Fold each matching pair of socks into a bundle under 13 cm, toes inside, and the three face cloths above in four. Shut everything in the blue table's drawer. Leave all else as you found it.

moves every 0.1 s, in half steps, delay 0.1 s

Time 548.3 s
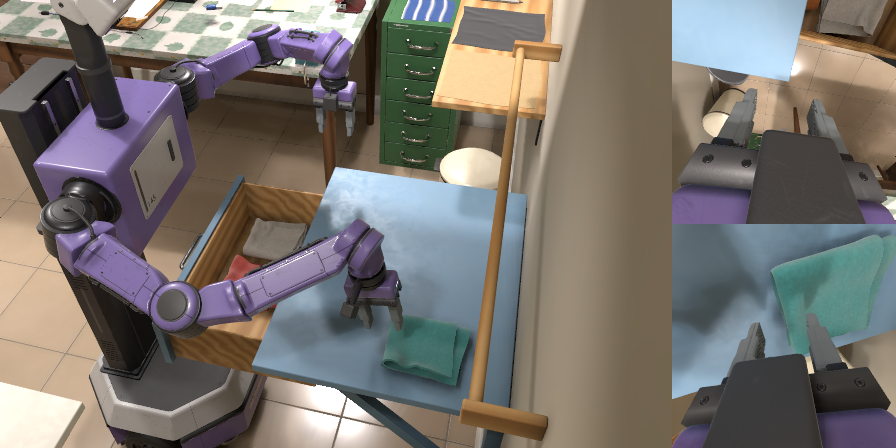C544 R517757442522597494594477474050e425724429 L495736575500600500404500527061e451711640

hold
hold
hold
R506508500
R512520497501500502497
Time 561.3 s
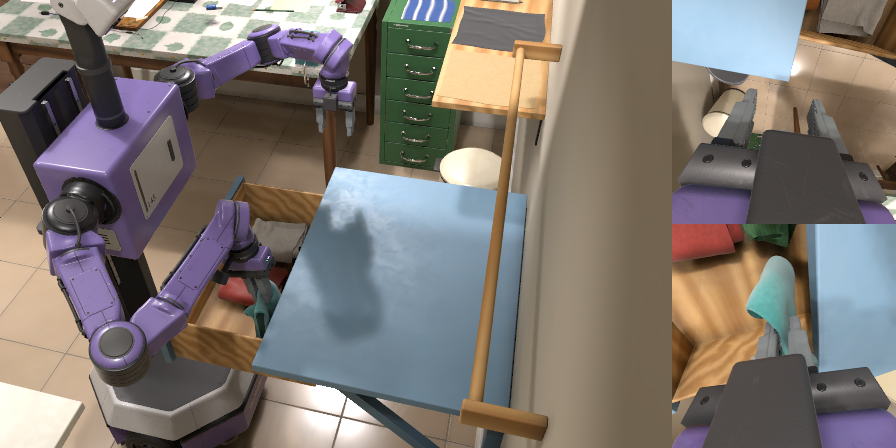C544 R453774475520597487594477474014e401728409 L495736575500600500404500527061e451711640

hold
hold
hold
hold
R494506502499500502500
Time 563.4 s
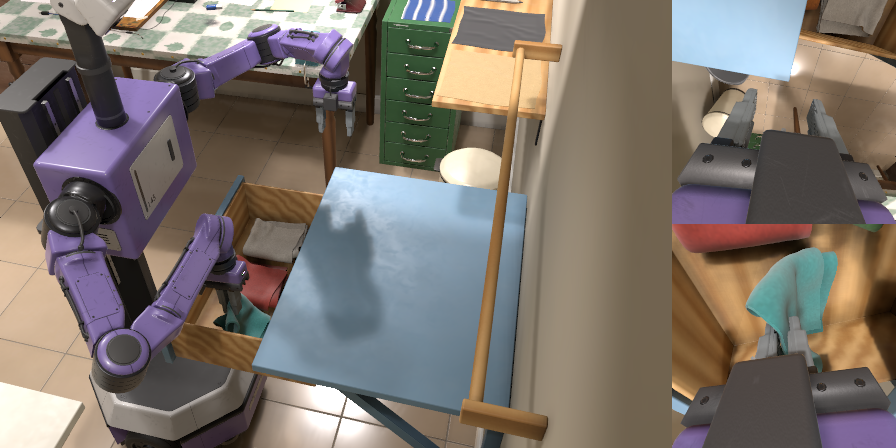C544 R432791480505599486596491474014e399735410 L495736575500600500404500527061e451711640

R469524508502500508500
R469524508502500508504
R469522508502500508500
R471520508502500508500
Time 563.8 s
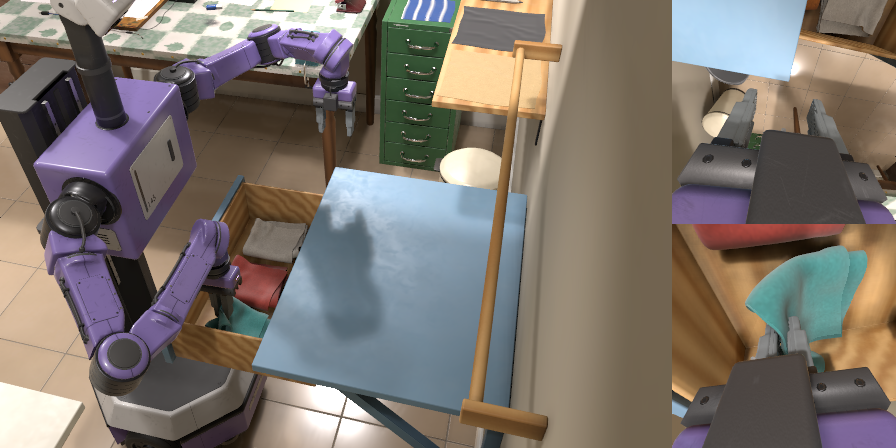C544 R426796482501599487596496474013e398738410 L495736575500600500404500527061e451711640

R477516506502500508500
R485510504
R492506502
hold
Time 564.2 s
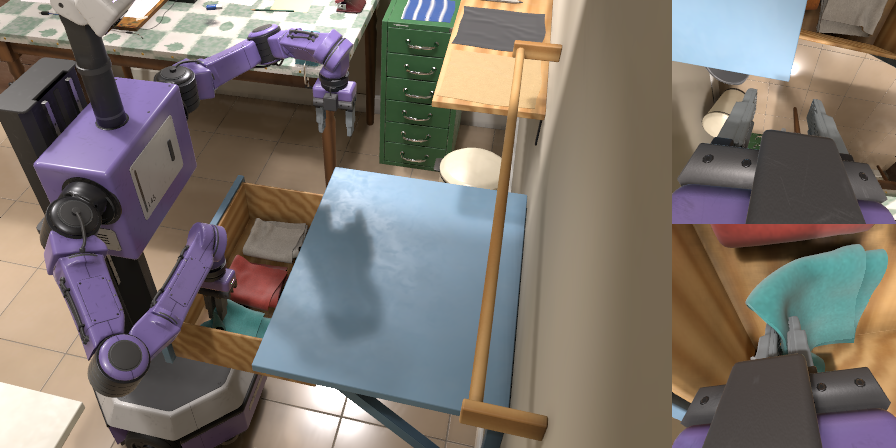C544 R423798483497599488596500474013e397739410 L495736575500600500404500527061e451711640

hold
hold
R498508501
R498516501
R498526501e488518503
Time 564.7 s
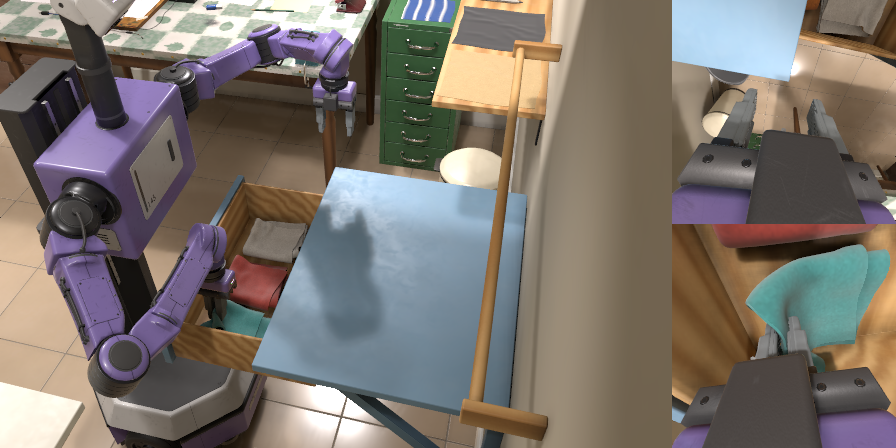C544 R422799483497599488596500474013e397739410 L495736575500600500404500527061e451711640

R498528501
R496528501
R496522501
R498514501
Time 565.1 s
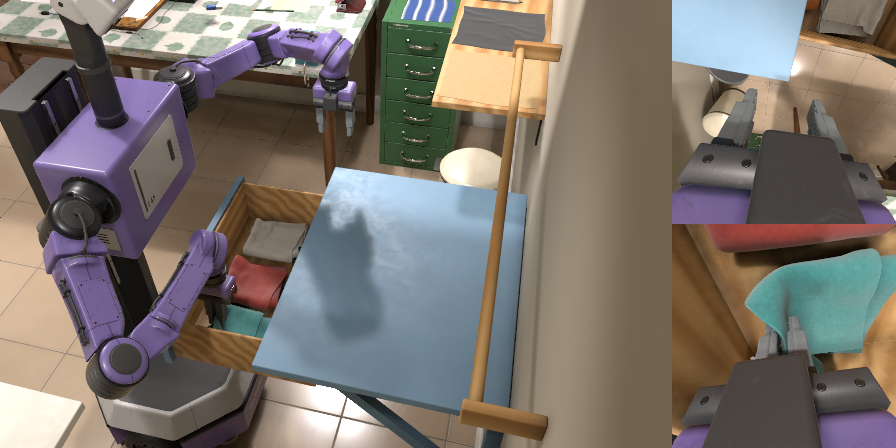C544 R422804483497599488596500474013e395742411 L495736575500600500404500527061e451710640

R500506500
hold
hold
R496500501502500508510
R492498502504500515517
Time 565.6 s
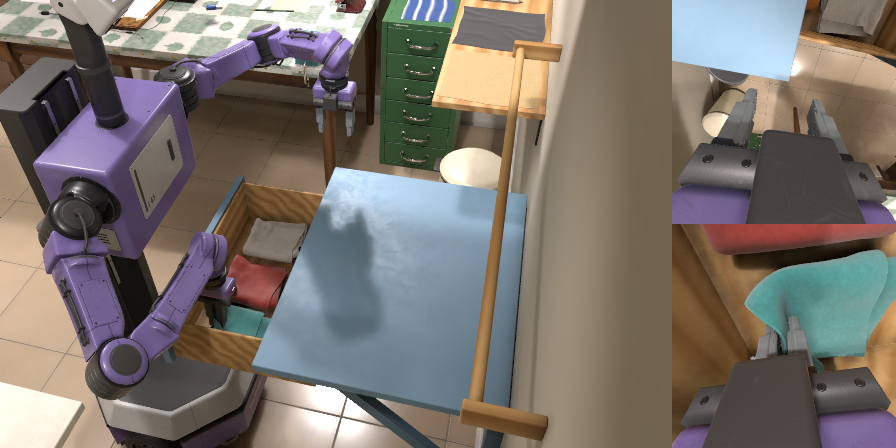C544 R422805483497599488596500474013e395743411 L495736575500600500404500527061e451710640

R488496503505500519500
R488494503506500521500
R486494504506500521500
R485496504508500521500e502502501
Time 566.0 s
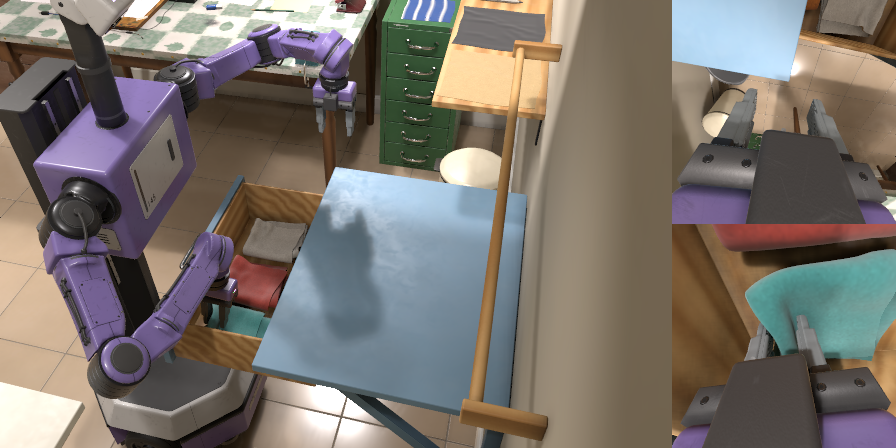C544 R420805484486599491596511474030e396742411 L495736575500600500404500527061e451710640

R485496504508502521500e501504502
R485496504506500521500
R485496504506500523500
R485498504506500521500
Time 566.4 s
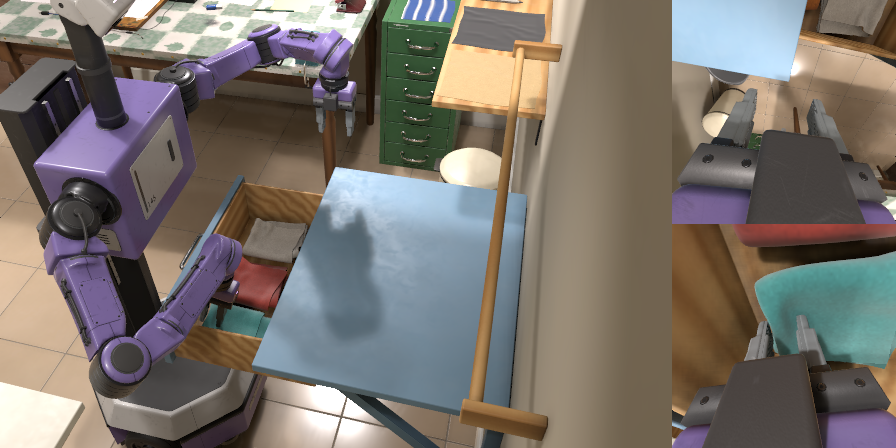C544 R417804485474596495593524474030e397742412 L495736575500600500404500527061e451711640

R488498503
R494498502502500506500
R498498501501500502500
R500500500
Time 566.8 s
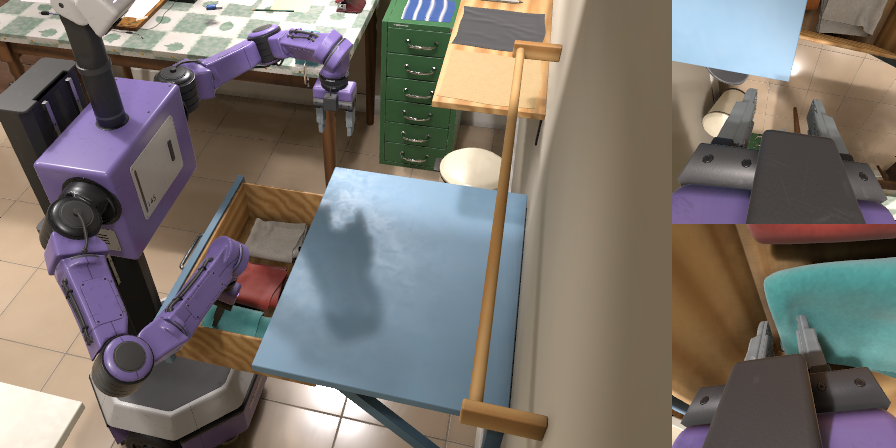C544 R415804485465593497591534475030e398742412 L495736575500600500404500527061e451711640

hold
R500498500
R500488500499500498500
R502476499498500494500
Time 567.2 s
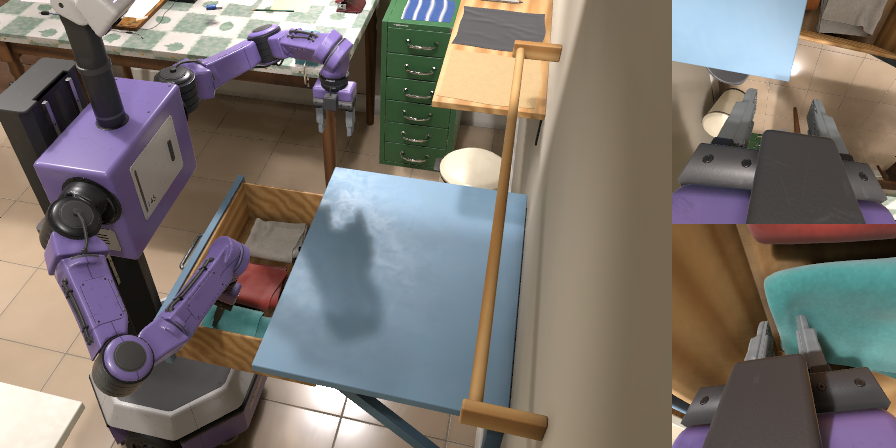C544 R415804485464593497591534475030e398741412 L495736575500600500404500527061e451711640

R504466499498500492500
R504460499497500490500e502482493
R504454499497500490500e505480495
R506452498497500490500e507476496
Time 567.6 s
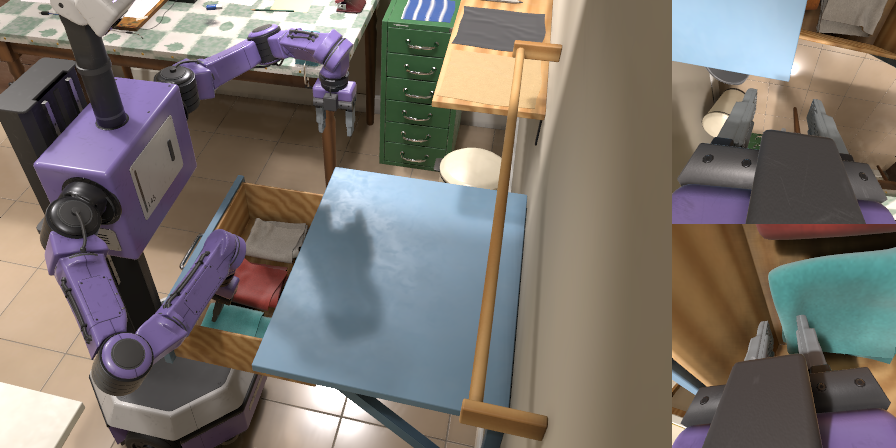C544 R416798485468595496592530475030e399738411 L495736575500600500404500527061e451711640

R510450497497500490500e509472494
R512446499497500490500e511470495
R516444498499500490500
R520440499499500488500
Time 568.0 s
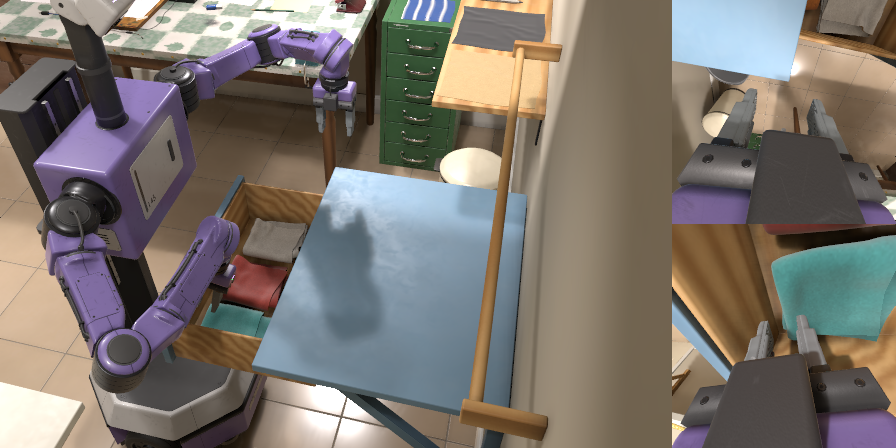C544 R417789485474597495594524474030e400734410 L495736575500600500404500527061e451711640

R523440500501502487500
R523438502501502487500
R520440505503500487500e508468498
R515442508502500485500e508472500
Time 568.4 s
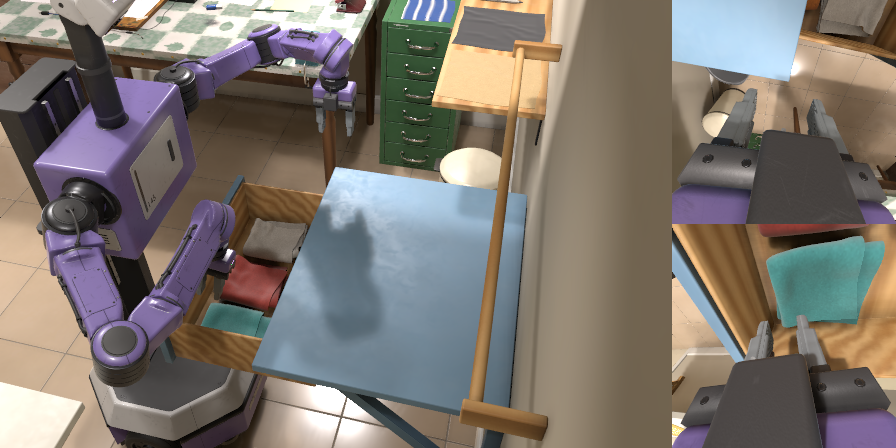C544 R421778485482598495595516473030e402727409 L495736575500600500404500527061e451711640

R509444516502500485500e513474503
R507446525502502485496
R508446537502500485500
R510450545504500484495
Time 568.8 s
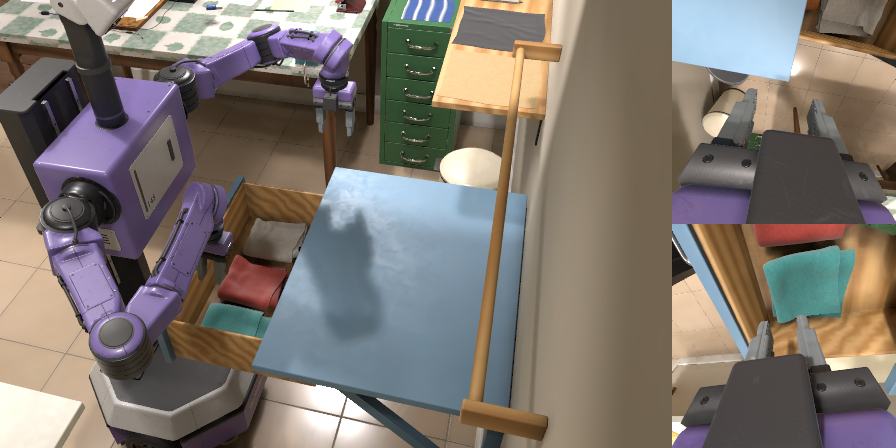C544 R423768487491600497596507473028e404721409 L495736575500600500404500527061e451710640

R508456545505500486500
R506464538505500488500
R502478524
R501490512501500498500
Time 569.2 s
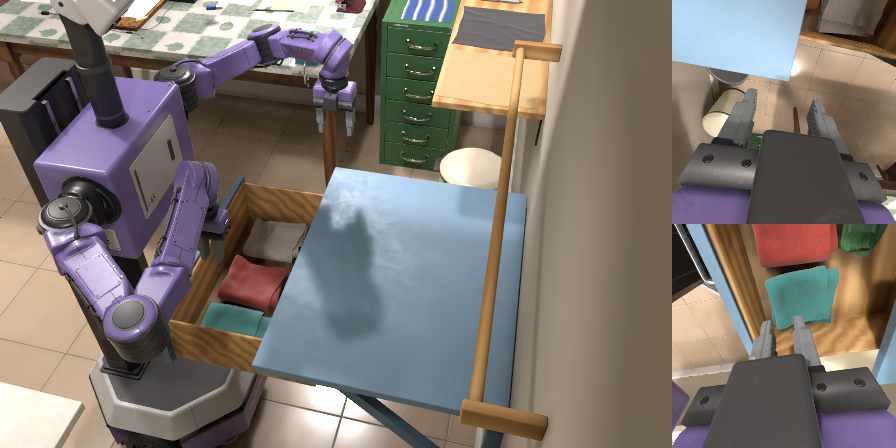C544 R425760495500600499596499473023e411715413 L495736575500600500404500527061e451710640

Re505506505
R500500500
hold
hold
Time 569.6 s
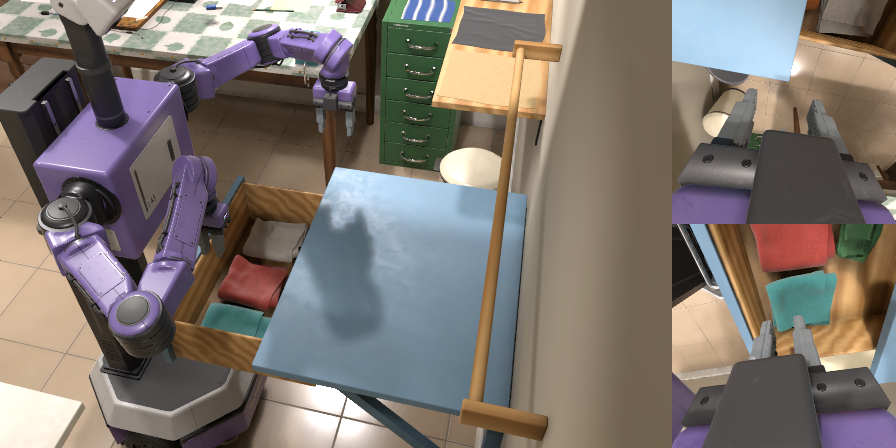C544 R425758496501600499596498473023e413715414 L495736575500600500404500527061e451711640

B499500500
B490500500
B476500500
B465500500
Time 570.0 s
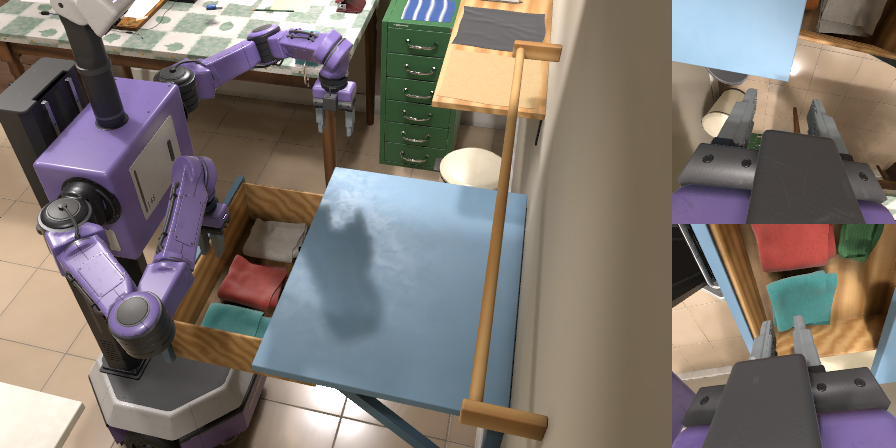C544 R424759497501600500596499473023e411715415 L494736575500600500404500527061e449711641

B465500500
B475500500
hold
hold
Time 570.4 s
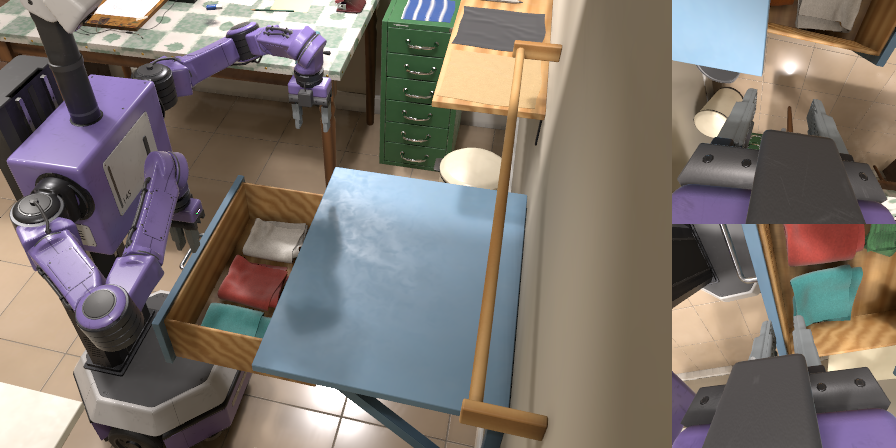C544 R410758500502600499596498473023e398715418 L479735579501600500404501527061e437711644

hold
hold
hold
hold
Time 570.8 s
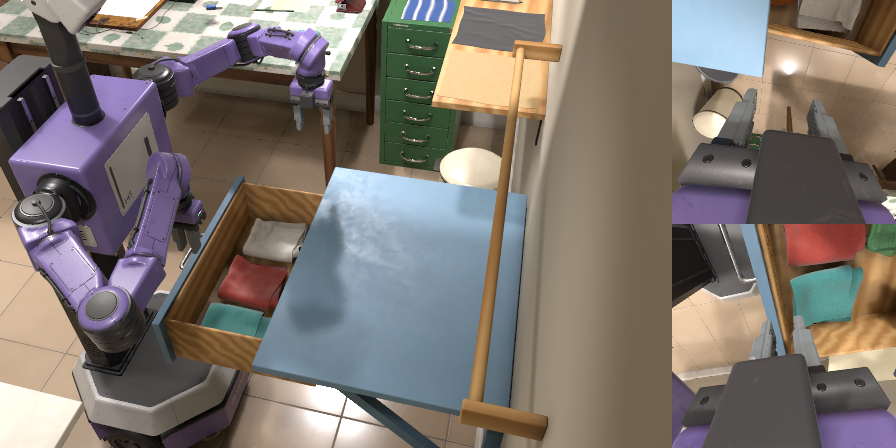C544 R411758500501600499596499473023e398715418 L481736579500600500404500527061e436711644

hold
hold
hold
hold
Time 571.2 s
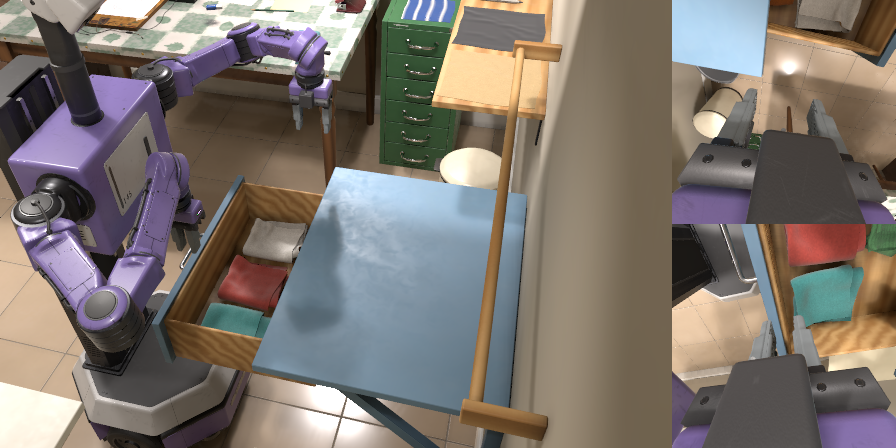C544 R411758500501600499596498473023e398715418 L481736579500600500404500527061e436711644

hold
hold
R493508519
R481514538500500500497
